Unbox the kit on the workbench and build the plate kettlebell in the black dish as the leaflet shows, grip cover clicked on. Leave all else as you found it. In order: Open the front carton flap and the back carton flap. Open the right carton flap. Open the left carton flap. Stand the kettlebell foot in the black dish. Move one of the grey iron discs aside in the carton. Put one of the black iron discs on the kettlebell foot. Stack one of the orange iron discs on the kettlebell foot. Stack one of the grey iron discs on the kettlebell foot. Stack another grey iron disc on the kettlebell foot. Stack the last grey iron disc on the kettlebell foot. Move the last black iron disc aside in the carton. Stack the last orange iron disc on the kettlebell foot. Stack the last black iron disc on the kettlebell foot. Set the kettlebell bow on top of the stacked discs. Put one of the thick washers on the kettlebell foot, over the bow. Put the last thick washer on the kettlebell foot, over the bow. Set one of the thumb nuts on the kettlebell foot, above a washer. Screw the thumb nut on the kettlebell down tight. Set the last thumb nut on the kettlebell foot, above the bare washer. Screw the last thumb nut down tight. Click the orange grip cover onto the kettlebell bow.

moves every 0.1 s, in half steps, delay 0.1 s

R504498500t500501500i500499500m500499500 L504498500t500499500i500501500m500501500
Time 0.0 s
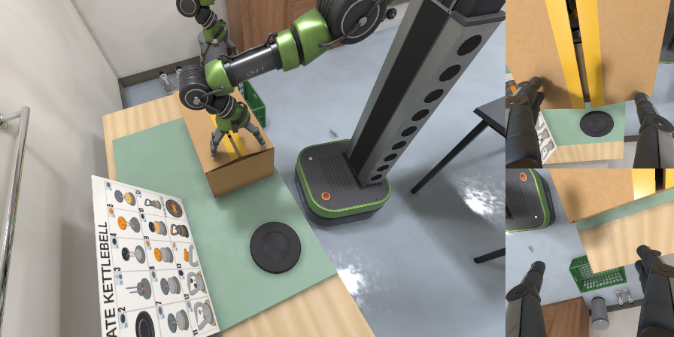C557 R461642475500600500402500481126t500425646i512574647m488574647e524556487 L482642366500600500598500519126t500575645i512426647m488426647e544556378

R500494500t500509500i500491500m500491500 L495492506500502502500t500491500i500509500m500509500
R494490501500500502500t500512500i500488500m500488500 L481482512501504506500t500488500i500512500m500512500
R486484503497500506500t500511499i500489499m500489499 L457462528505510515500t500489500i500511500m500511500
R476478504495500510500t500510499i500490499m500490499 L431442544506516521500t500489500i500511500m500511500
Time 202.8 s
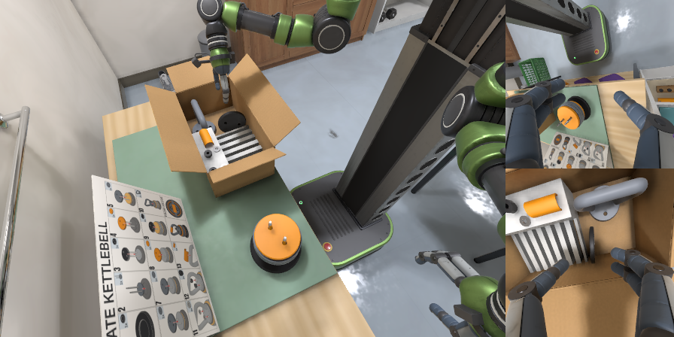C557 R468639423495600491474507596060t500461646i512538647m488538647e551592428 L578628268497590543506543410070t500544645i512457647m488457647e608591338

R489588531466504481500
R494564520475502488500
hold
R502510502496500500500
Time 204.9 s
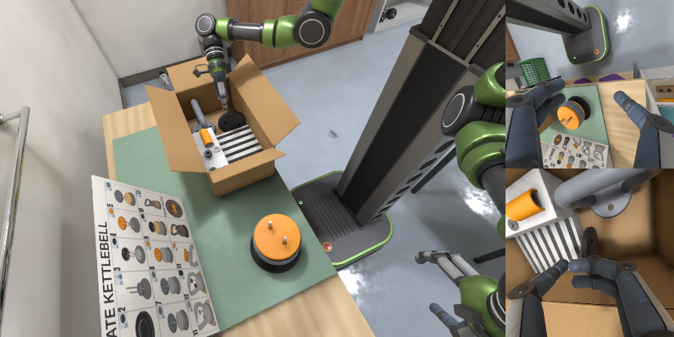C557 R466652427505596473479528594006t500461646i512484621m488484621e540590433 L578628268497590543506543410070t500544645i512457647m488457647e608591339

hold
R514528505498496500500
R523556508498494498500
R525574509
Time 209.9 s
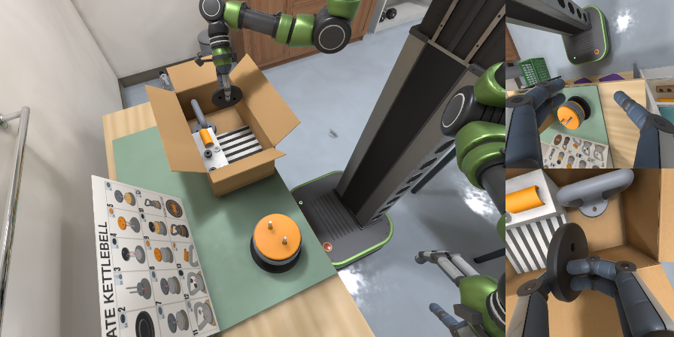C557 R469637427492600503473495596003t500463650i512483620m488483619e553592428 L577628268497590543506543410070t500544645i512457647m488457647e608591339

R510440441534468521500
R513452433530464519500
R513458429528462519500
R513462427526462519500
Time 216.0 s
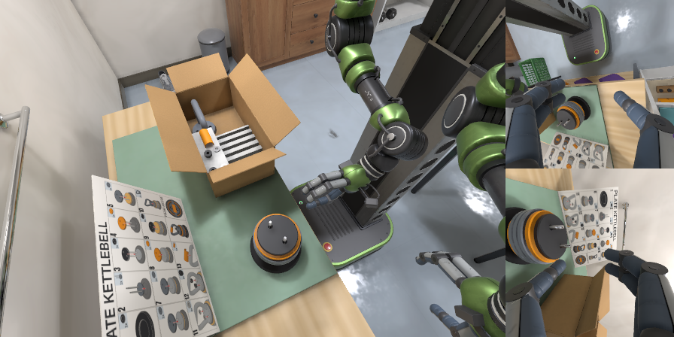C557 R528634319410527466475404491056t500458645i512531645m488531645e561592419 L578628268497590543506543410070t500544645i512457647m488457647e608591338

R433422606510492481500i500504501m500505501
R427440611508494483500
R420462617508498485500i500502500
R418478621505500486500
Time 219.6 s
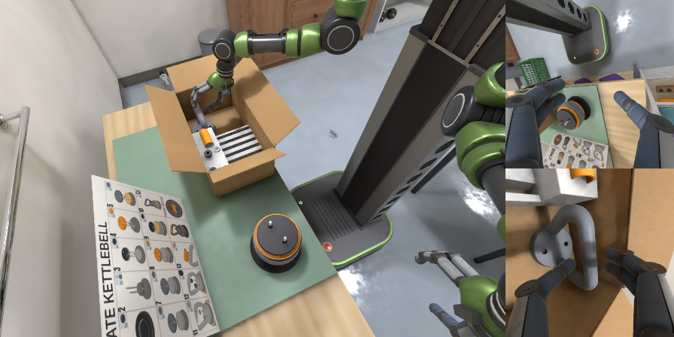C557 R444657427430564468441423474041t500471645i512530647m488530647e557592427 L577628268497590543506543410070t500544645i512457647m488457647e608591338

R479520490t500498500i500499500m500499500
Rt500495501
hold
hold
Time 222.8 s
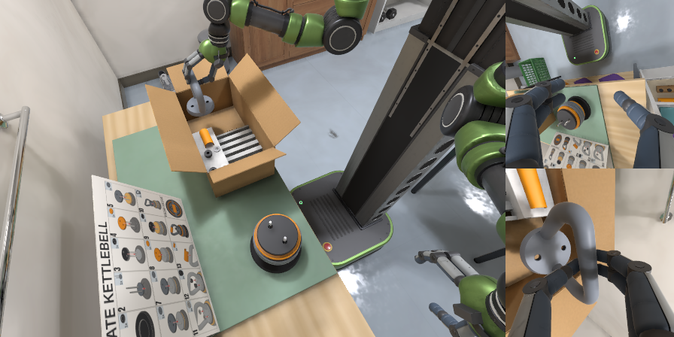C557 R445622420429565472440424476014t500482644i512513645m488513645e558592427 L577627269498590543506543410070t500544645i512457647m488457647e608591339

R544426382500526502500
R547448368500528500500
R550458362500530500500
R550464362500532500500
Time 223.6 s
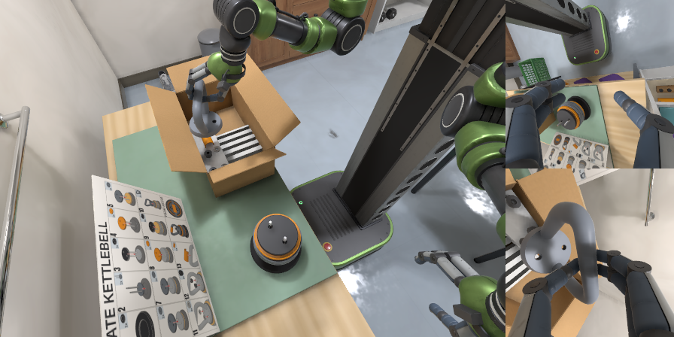C557 R458607379423564497436423497014t500482644i512513645m488513645e557592425 L577628268498590543506543410070t500544645i512457647m488457647e608591339

R552468362493530507500
R557470365491532507500
R563474368489534507500
R575480373489538505500
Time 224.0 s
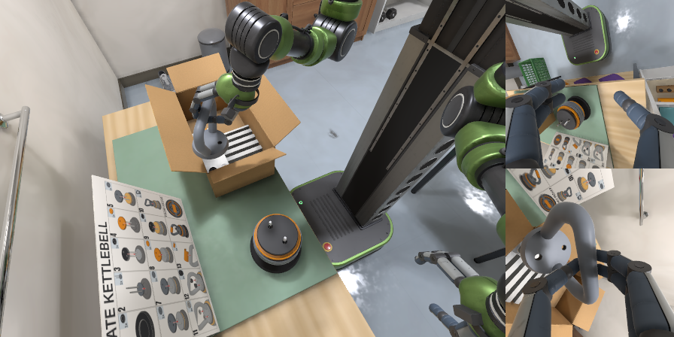C557 R466603357422561510440421510014t500482644i512513645m488513645e550591416 L577628268498590543506543410070t500544645i512457647m488457647e608591339

R584486380490542503500
R594492387492546501500
R601498393492548499500
R604502398494550497500
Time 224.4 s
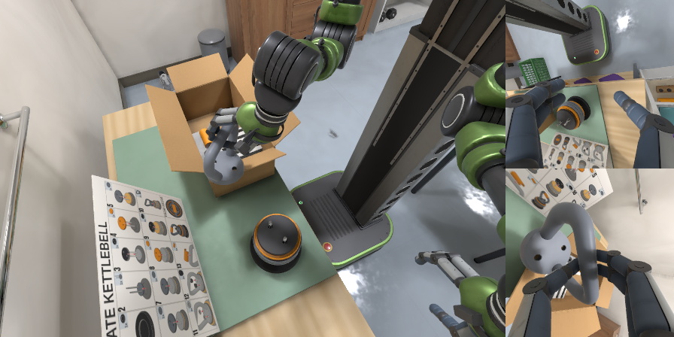C557 R479602337425561526446421528014t500482644i512513645m488513645e546588402 L577628268497590543506543410070t500544645i512457647m488457647e608591339

R606504402497550494500
R602508403503548488500
R598518405508546485500
R585536412507538487500
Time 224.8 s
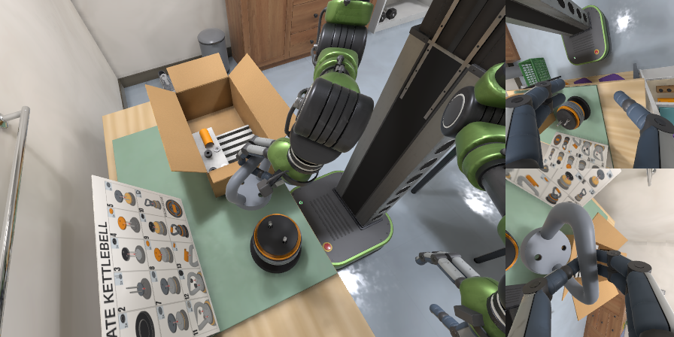C557 R496604321437563545453422542014t500482644i512513645m488513645e546581385 L578628268497590543506543410070t500544645i512457647m488457647e608591339

R572554423505528490500
R556564437500520496500
R543562450500512498500
R529542469
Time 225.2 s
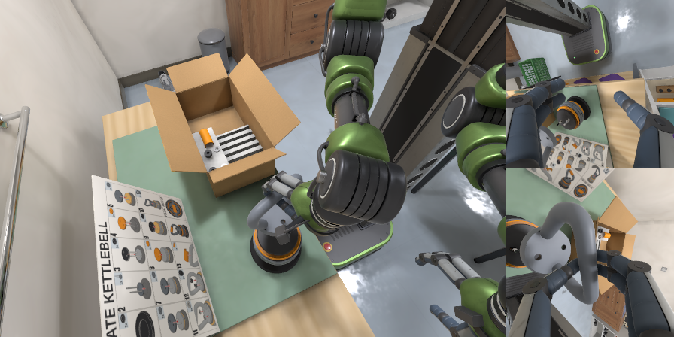C557 R508614308448563558457423547014t500482644i512513645m488513645e547572370 L578628268497590543506543410070t500544645i512457647m488457647e608591339

R515520485498502498500
hold
hold
R502492502498500500500
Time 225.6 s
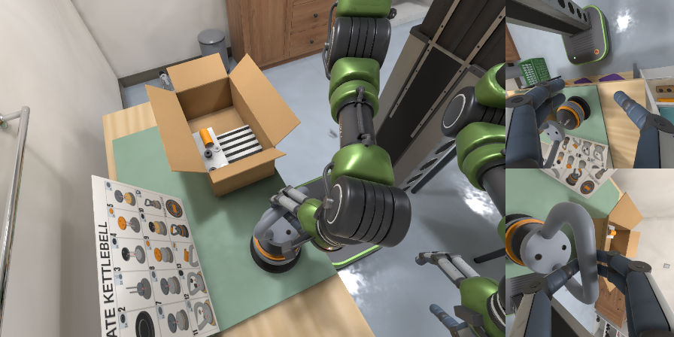C557 R510619305450564558458423548014t500482644i512513645m488513645e547569366 L578628268497590543506543410070t500544645i512457647m488457647e608591339

hold
R502502504496500502500
R501522506494500501500
R501534510492500501500
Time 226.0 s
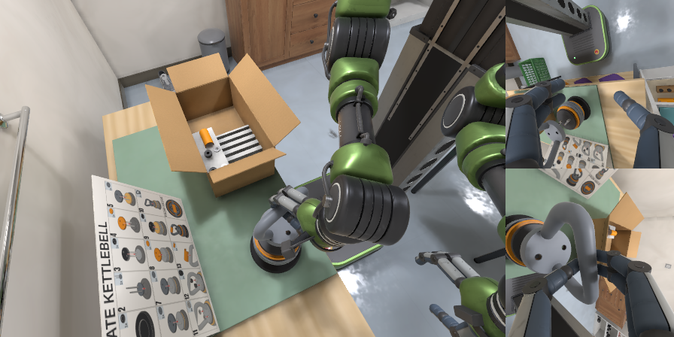C557 R510620305450564558458424549014t500482644i512513645m488513645e547569366 L578628268497590543506543410070t500544645i512457647m488457647e608591339

R501534508
R501528506
R502524502
R504526502
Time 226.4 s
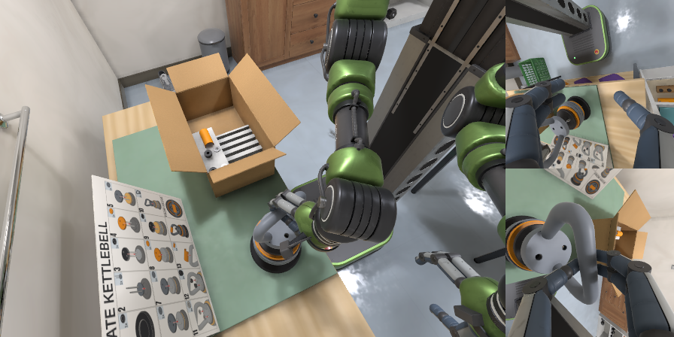C557 R509626306450566556458425551014t500482644i512513645m488513645e548571369 L578628268497590543506543410070t500544645i512457647m488457647e608591339

R504532500
R504534502
R504528502
R502516502
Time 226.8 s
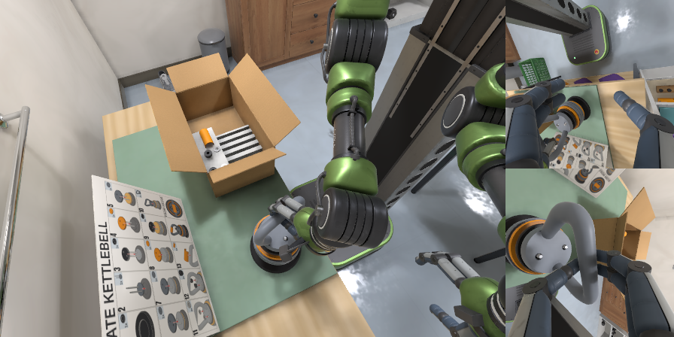C557 R510633306450566556458425551014t500482644i512513645m488513645e547570368 L578628268497590543506543410070t500544645i512457647m488457647e608591339

hold
R504498500
hold
hold
hold
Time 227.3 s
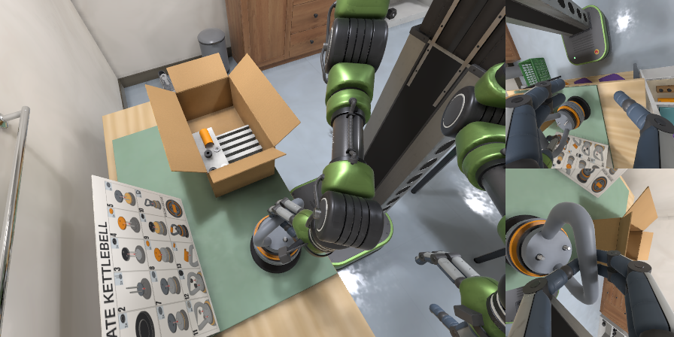C557 R509635306450566556458425551014t500482644i512513645m488513645e547570367 L578628268497590543506543410070t500544645i512457647m488457647e608591339

R504500504t500522490i500487494m500487494
Rt500508500i500500502m500500502
R504500504t500481506i500522506m500522506
Rt500460506i500550504m500550504
Rt500448500i500554499m500554499
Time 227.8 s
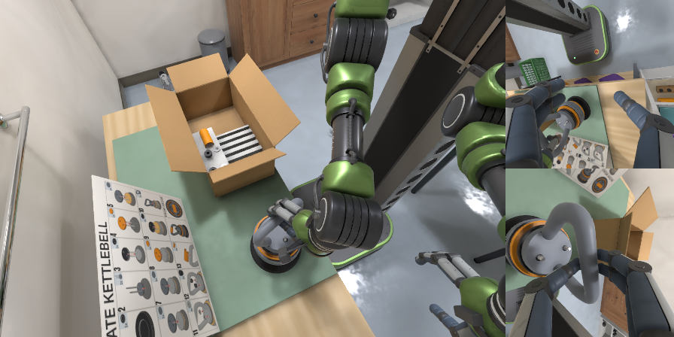C557 R509635306450566556458425551022t500479647i512518648m488519648e547570367 L578628268497590543506543410070t500544645i512457647m488457647e608591339

hold
Rt500479494i500518495m500518495
hold
hold
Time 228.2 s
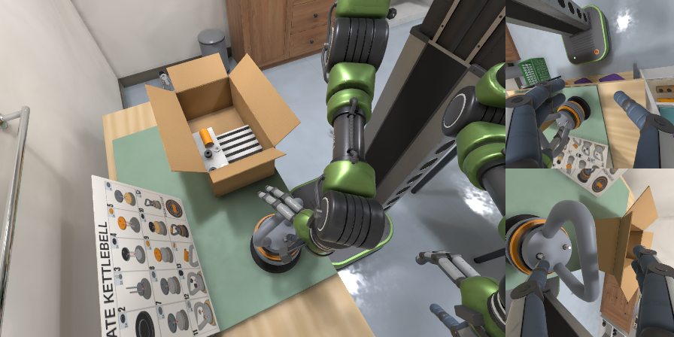C557 R510635306450566556458425551125t500429647i512571648m488571648e547570368 L578628268497590543506543410070t500544645i512457647m488457647e608591339

R515472487t500504499i500496499m500496499
R527444474498500498500t500505500
R525406474489498491500m500496500
R511384489480496480500t500503501i500499500
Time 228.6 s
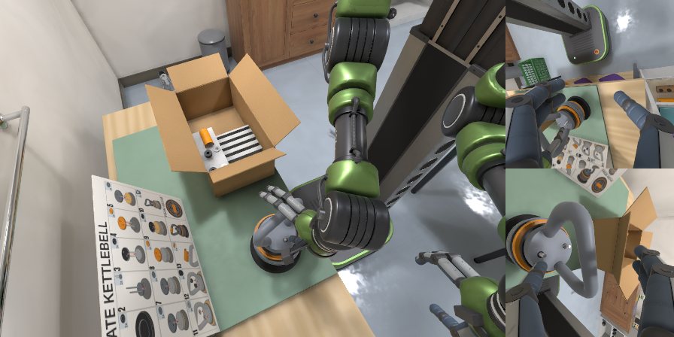C557 R511632304450566556458425551122t500429646i512569647m488569647e548569366 L578628268497590543506543410070t500544645i512457647m488457647e608591339

R488368515471488467500t500501500
R472370543467474463500
R459402572467452471500
R453442594469430487500
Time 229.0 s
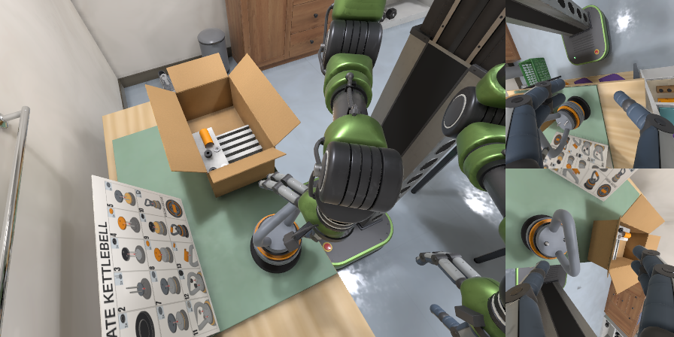C557 R511613304458580543445440558119t500431646i512568647m488568647e546574373 L578628268497590543506543410070t500544645i512457647m488457647e608591339

R453480606473414505500
R455500610478406520500
R455512612483402528500
R455516610491400531500
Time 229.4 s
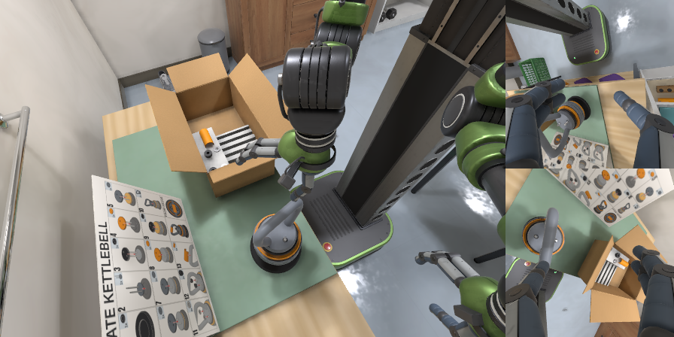C557 R503606318449586508422450537120t500431646i512568647m488568647e546585394 L578628268497590543506543410070t500544645i512457647m488457647e608591339

R453518608499398534500
R456520604507396533500
R456524600517396534500
R458528596525394533500
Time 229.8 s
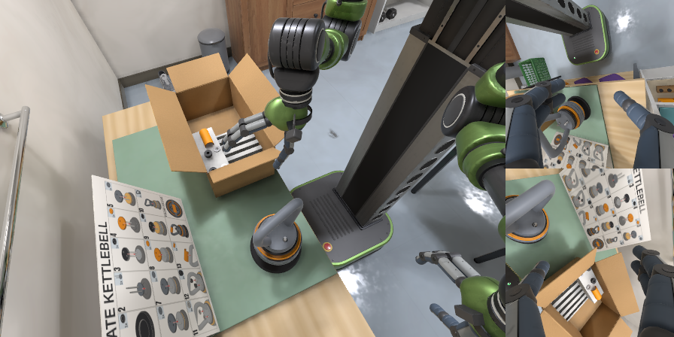C557 R495609335440575472423436493120t500431646i512568647m488568647e554591417 L578628268497590543506543410070t500544645i512457647m488457647e608591338

R461530593533394531500
R463532589541394528500
R463534587550394523500
R464534583557394518500
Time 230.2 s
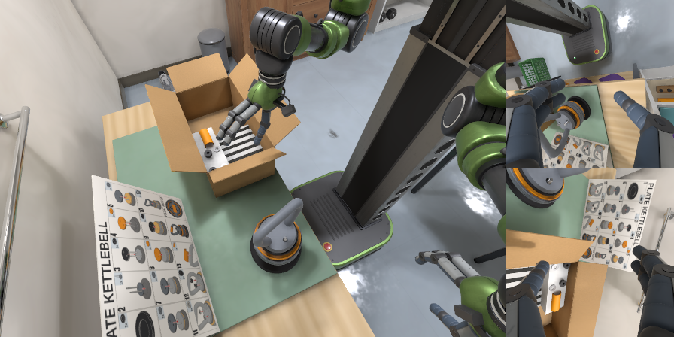C557 R488613349452572450455430444120t500431646i512568647m488568647e560592428 L578628268497590543506543410070t500544645i512457647m488457647e608591338

R464536581563396508500
R465536575566400500500
R467536569569406493500
R472536562570412487500
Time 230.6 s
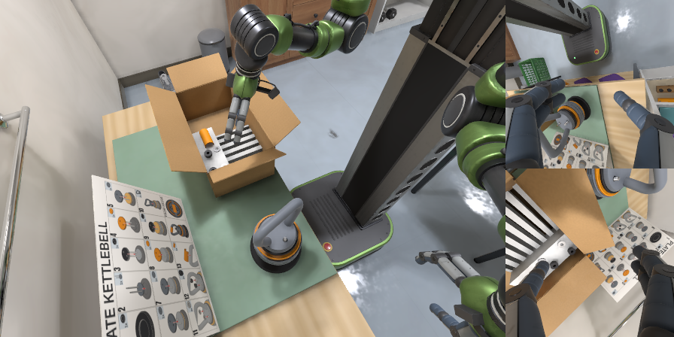C557 R483620362476585454503453412120t500431646i512568647m488568647e558592426 L578628268497590543506543410070t500544645i512457647m488457647e608591338

R476538556565416488500
R481538550555418493500
R487540547544414504500
R494542546533408513500
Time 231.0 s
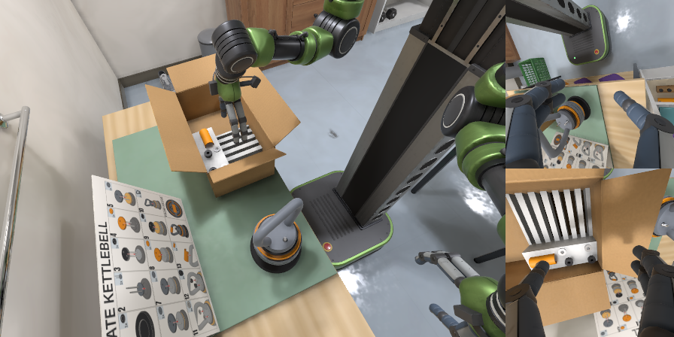C557 R479626373499598481546484413120t500431646i512568647m488568647e552592421 L577628268497590543506543410070t500544645i512457647m488457647e608591339

R496544544524402518500
R496544544520400522500
R496552540516400524500
R499564534514400523500
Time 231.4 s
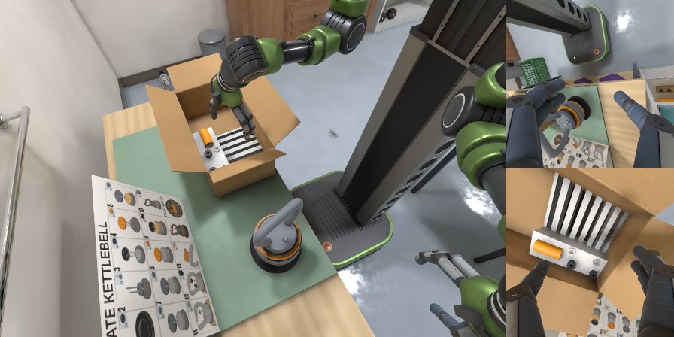C557 R477634380497600497585501448120t500431646i512568647m488568647e559592427 L578628268497590543506543410070t500544645i512457647m488457647e608591339

R504584524510400525500
R506600517503402526500
R509600511500414524500
R509588507496430520500
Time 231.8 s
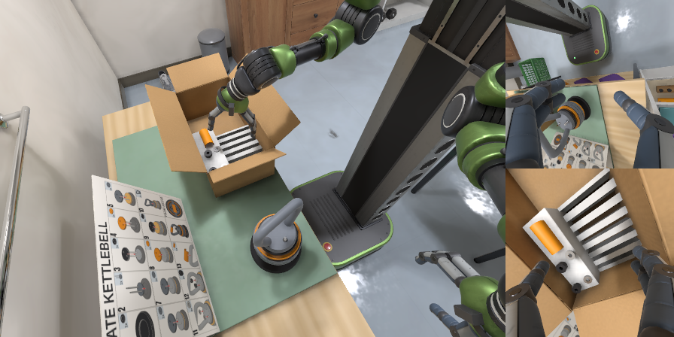C557 R477646385485599500599515502120t500431646i512568647m488568647e572591436 L578628268497590543506543410070t500544645i512457647m488457647e608591338

R506558505495456514500
hold
hold
hold
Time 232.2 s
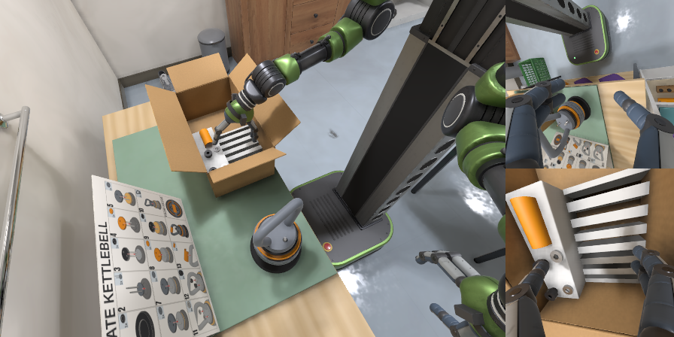C557 R477658386478597492592523532120t500431646i512568647m488568647e579589438 L578628268497590543506543410070t500544645i512457647m488457647e608591338

hold
hold
R502518500500498500500
R504536502
R502542502
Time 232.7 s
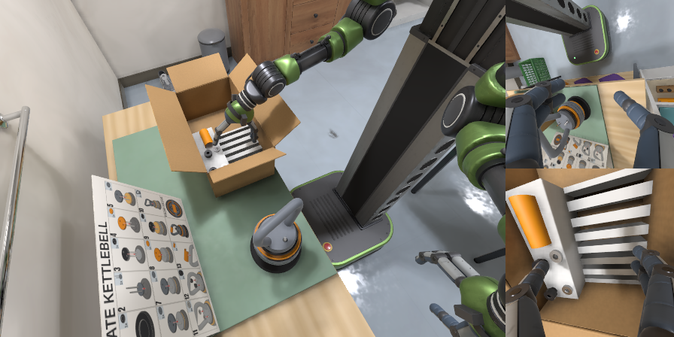C557 R477658386477597492591524533120t500431646i512568647m488568647e579589438 L578628268497590543506543410070t500544645i512457647m488457647e608591338

R502536502
hold
hold
hold
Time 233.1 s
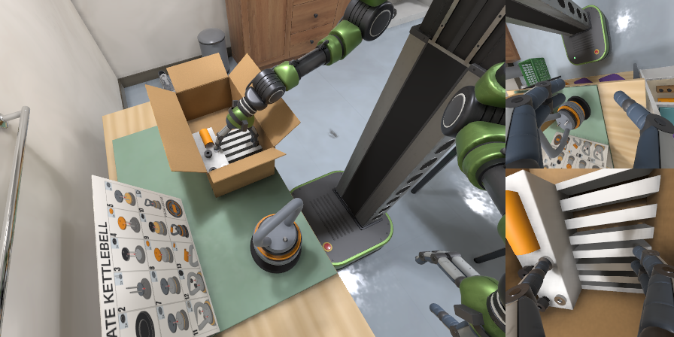C557 R477664386477597491591524533120t500431645i512568647m488568647e578589438 L578628268497590543506543410070t500544645i512457647m488457647e608591338

hold
R505504492500498500500
R508502483
R511502473500496500500
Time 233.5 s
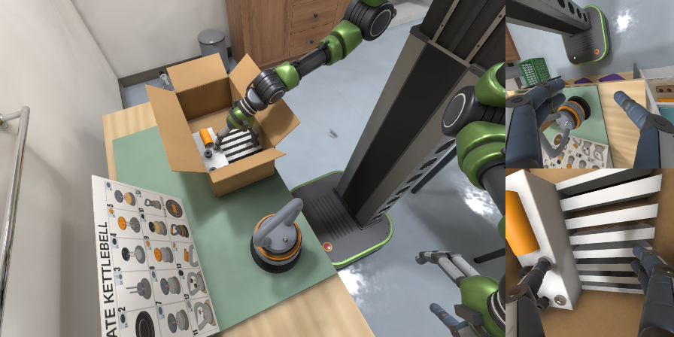C557 R478664386477597491591525533121t500430645i512568647m488568647e578589438 L578628268497590543506543410070t500544645i512457647m488457647e608591338

R511500471
R511498471502496498500t500502501
R510492475
R508482483t500503501
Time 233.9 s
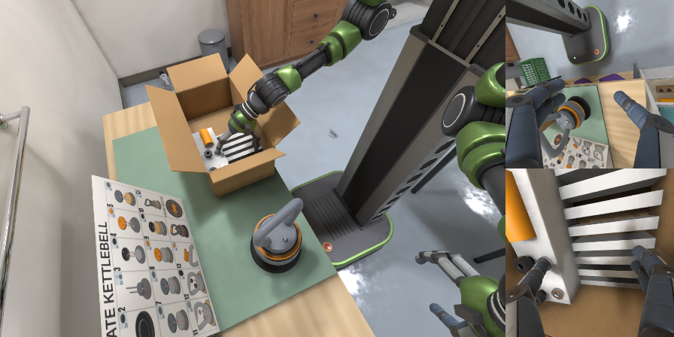C557 R479665381476597491590525535121t500430645i512568647m488568647e577590439 L578628268497590543506543410070t500544645i512457647m488457647e608591338

R505474492
R502478498t500501500
R502486500t500499500
hold
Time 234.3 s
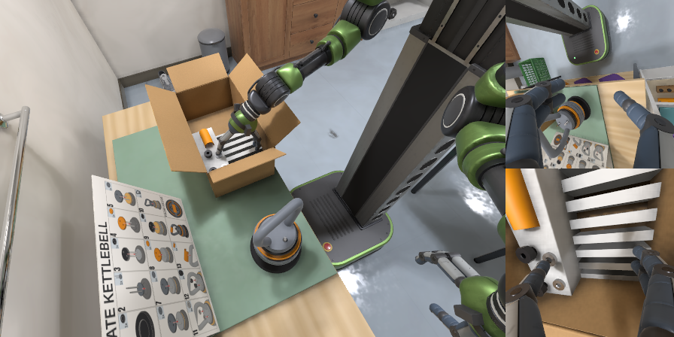C557 R480661379477597491590525536118t500432646i512568647m488568647e576590439 L578628268497590543506543410070t500544645i512457647m488457647e608591338

hold
hold
R494492497501510494500t500503500i500497500m500497500
R488484495501520486500t500511500i500489500m500489500
R483478492504530482500i500489500
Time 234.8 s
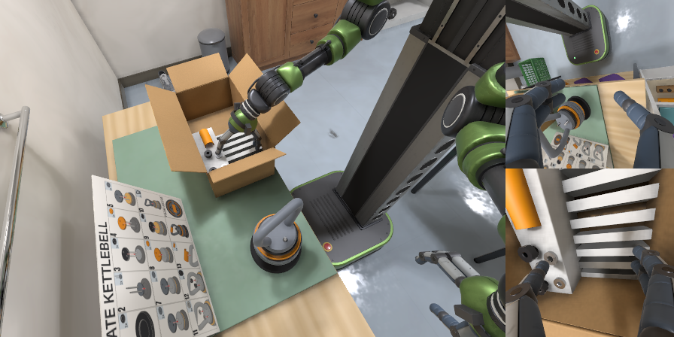C557 R480661379478597492591524535118t500432646i512567647m488567647e576590439 L578628268497590543506543410070t500544645i512457647m488457647e608591338

R483480492504534480500t500510499i500490499m500490499
R480482494504536484500t500510499i500489499m500490499
R482488494501538486500t500511500i500489500m500489500
R484492494501538490500t500512496i500487495m500488496
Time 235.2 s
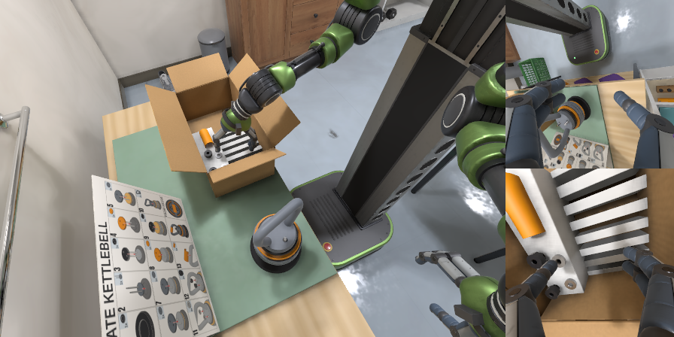C557 R477658378487599496597514519091t500446645i512553646m488553647e569591435 L578628268497590543506543410070t500544645i512457647m488457647e608591338

R486496495501540494500t500512492i500487491m500488492
R486498495500540496500t500514485i500486485m500486485
R486498497498540496500t500512488i500489489m500488488
R486498497498540496500t500511492i500490493m500489492
